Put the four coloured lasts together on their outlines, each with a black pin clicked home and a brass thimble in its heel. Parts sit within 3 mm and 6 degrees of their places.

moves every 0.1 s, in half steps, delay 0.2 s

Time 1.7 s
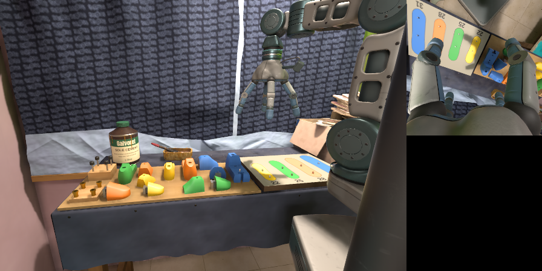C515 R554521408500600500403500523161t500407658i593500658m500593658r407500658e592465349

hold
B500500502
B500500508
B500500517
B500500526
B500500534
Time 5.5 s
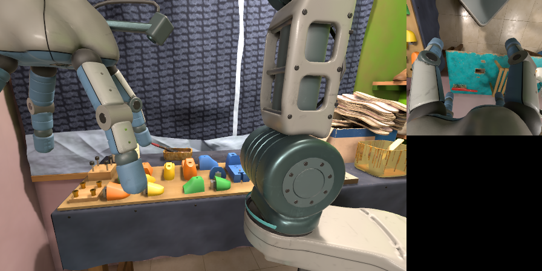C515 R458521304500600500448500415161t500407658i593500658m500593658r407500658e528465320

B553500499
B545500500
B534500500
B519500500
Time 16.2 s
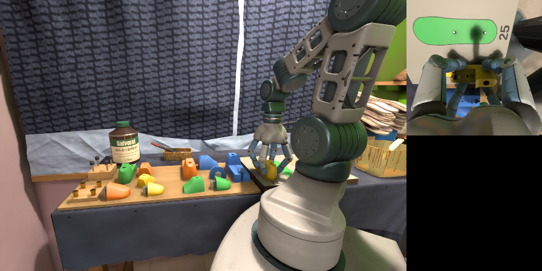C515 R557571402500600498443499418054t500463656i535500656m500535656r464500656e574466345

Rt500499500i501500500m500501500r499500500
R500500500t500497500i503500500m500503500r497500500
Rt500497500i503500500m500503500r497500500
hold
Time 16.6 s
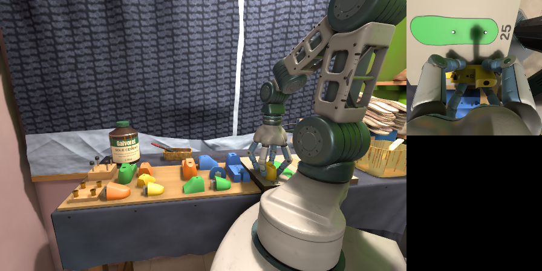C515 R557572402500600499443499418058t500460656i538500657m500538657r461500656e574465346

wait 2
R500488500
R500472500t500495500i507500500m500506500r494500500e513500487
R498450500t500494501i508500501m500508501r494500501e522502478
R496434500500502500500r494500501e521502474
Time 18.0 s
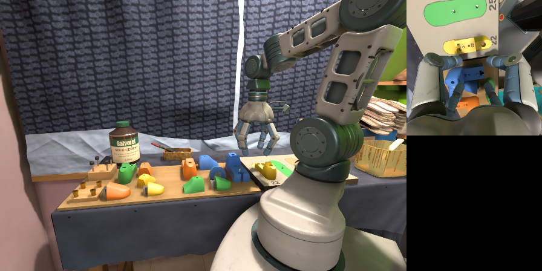C515 R535553403500600499422499437076t500453657i548500657m500547657r453500657e575466346

R394500501500538500500
R392500501500540500500
R392500503500540502500
R394502503500540502500
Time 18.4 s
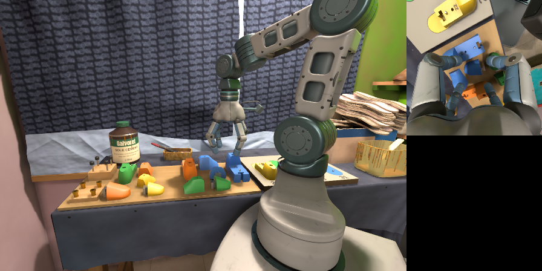C515 R513553403500600499408500461076t500453657i548500657m500547657r453500657e563466357

R394500503500538502500
R392500501500538500500
R392500501500540500500
R394500503500540502500
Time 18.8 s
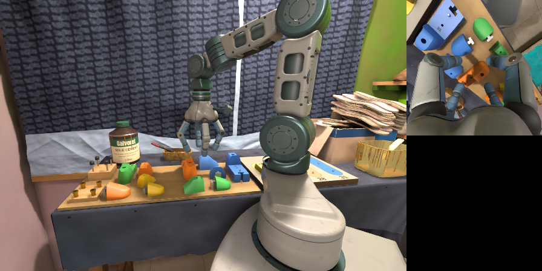C515 R493553404500600499401500485076t500453657i548500657m500547657r453500657e547465366

R394500503502538502500
R394500503502538502500
R394500501500540500500
R394500503500540500500
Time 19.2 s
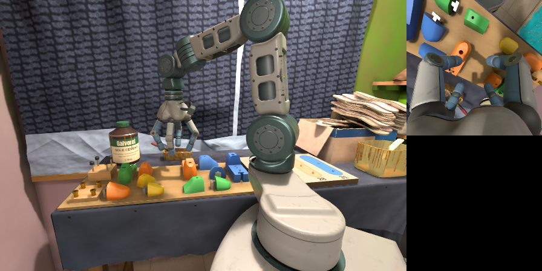C515 R470553404500600499401500514076t500453657i548500657m500547657r453500657e528467372

R394502503502538502500
R398502503502536502500
R412510501502532502500
R428520502500526502500
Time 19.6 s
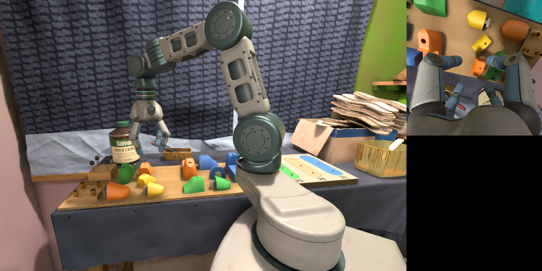C515 R445553405500600499410500544076t500453657i548500657m500547657r453500657e508471375

R448530501500520502500
R464534502502512502500
R480530500502506502500
R492520499e495510507
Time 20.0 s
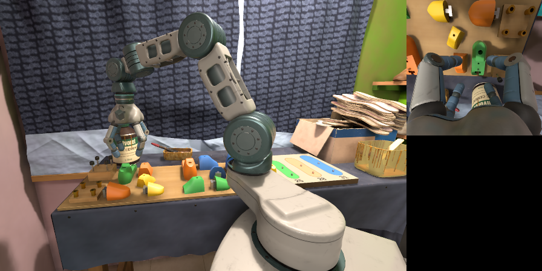C515 R433559405500600500418500558076t500453657i548500657m500547657r453500657e497476376

hold
R502502502500500500500
hold
hold
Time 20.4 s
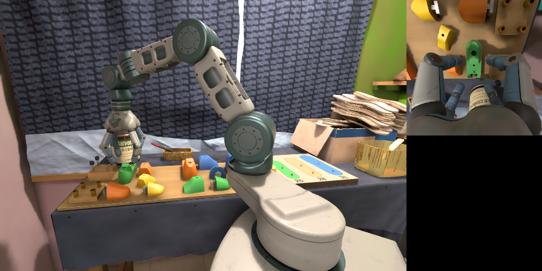C515 R432561405500600500419500558076t500453657i548500657m500547657r453500657e496477377

hold
R502502498
R502506498
R500508500
R500510500
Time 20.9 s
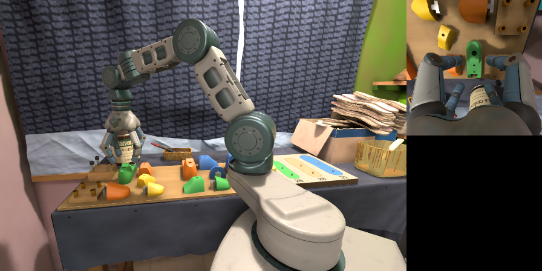C515 R432562405500600500419500558076t500453657i548500657m500547657r453500657e496477377

R500518500
R502528500
R500532500
R500532500
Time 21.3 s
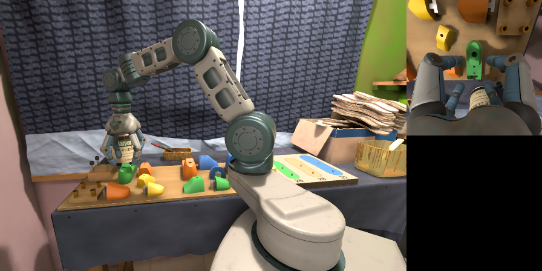C515 R432566405500600500419500558076t500453657i548500657m500547657r453500657e495478378

R500528498
R502524500
R500518500
R500516500t500501500i499500500m500499500r501500500
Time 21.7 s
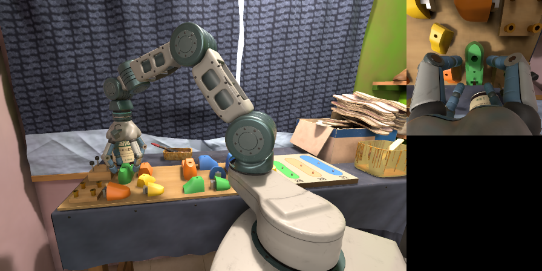C515 R432571405500600500419500558076t500453657i548500657m500547657r453500657e494479378

R500510500t500505499i493500499m500493499r507500499
R500506500t500501500i499500500m500499500r501500500
Rt500506499i491500498m500491498r509500498
Rt500499500i501500500m500501500r498500500
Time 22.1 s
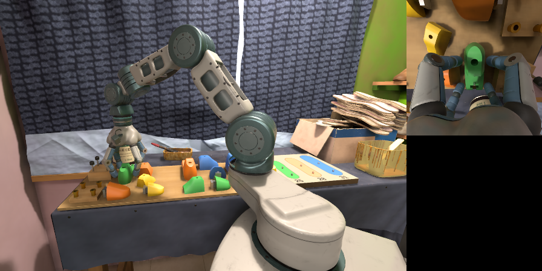C515 R432574405500600500419500558071t500455657i545500657m500545657r455500657e493480379

Rt500504501i496500501m500500501r499500501
Rt500503501i497500501m500502501r498500501
hold
Ri499500500
Rt500506498i492500498m500491498r509500498
Rt500511497i484500495m500483496r517500496
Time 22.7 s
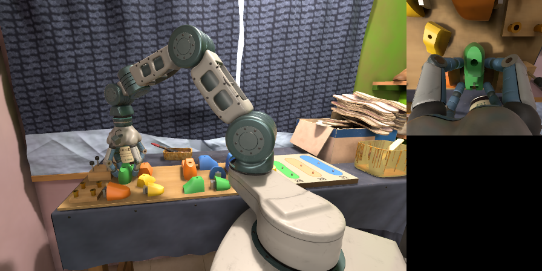C515 R432574405500600500419500558065t500460658i540500658m500544658r456500657e493480379

Rt500515495i477500492m500477493r523500493
Rr520500494
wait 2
R500488500
R500474500
R500450500
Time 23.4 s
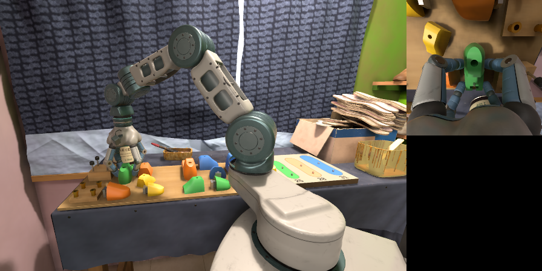C515 R432573405500600500419500558060t500462657i538500657m500541657r459500657e493479378

R500430500
R504422500
R512426501
R530440501
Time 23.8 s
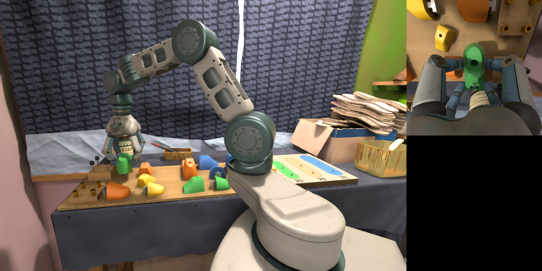C515 R432561405499600500419499558060t500462657i538500657m500541657r459500657e497476377

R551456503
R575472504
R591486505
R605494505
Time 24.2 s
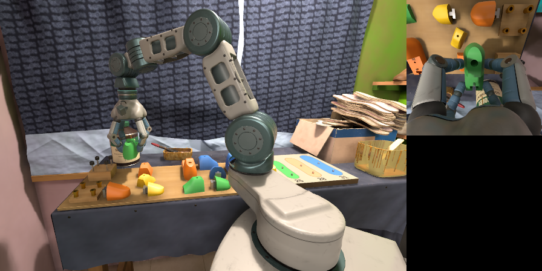C515 R442551405499600500419499558060t500462657i538500657m500541657r459500657e507471375

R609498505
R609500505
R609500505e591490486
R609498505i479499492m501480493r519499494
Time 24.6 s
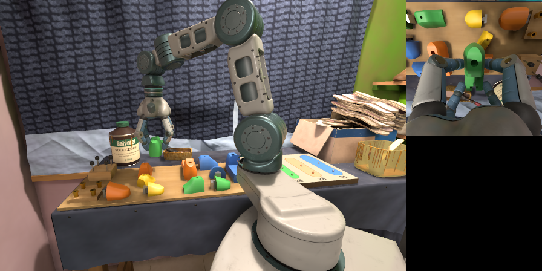C515 R468550406499600501419499558060t500462657i538500657m500541657r459500657e526467371

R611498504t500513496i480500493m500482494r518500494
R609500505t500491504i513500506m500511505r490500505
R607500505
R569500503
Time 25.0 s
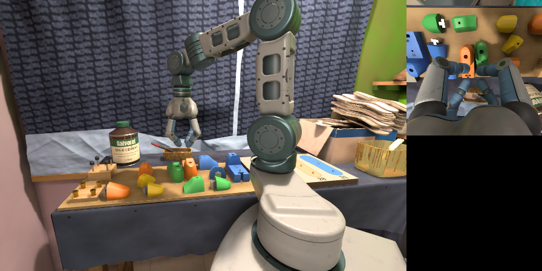C515 R491550407499600500419499558037t500470655i524500654m500526654r473500654e545465366

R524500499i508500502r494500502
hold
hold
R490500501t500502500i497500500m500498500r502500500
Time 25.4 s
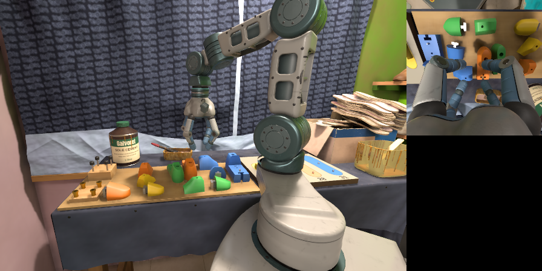C515 R497550407499600500419499558054t500463657i536500658m500536657r464500658e551465363

R476502504t500512500i488500500m500488500r512500500
R455512509i488500500
R437524513t500512500i487500500m500488500r512500500
R423542516i494500500m500494500r506500500
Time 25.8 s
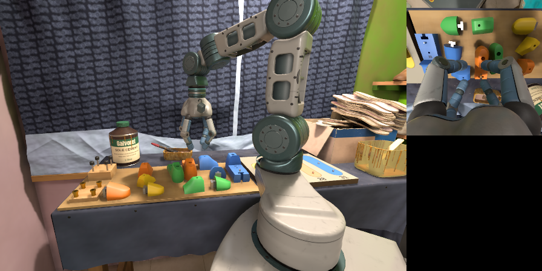C515 R490552409500600500419500558034t500474658i526500658m500527657r473500658e546465366

R421554516500498500500t500505498i493500497m500494497r507500497
R433554513t500505500i495500500m500496500r505500500
R449546509m500496500r505500500
R471532507
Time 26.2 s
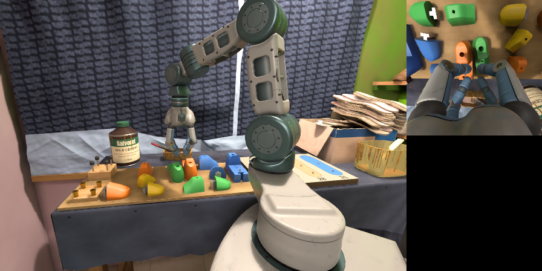C515 R477561411501600499418501557022t500480657i520500656m500521656r480500656e531467374

R486522503t500502499i497500499m500498499r502500499
Rt500507496i489500494m500490495r510500495
Rt500501500i500500499m500499500r500500501
Rt500498501i502500501r498500501
